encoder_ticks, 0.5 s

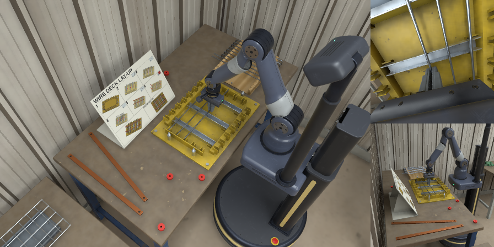R joints -1 39 106 0 35 -89, 434 7 894, 0 0 -100, 100 0 0, 5. Torso joints 551. Base. Camera -86 917 2220, 35 -46 -81, -80 -60 0
2035,2487,3255,2043,2451,1040,5,551,0,0,2048

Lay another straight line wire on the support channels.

2036,2508,3257,2044,2428,1039,0,551,0,0,2048
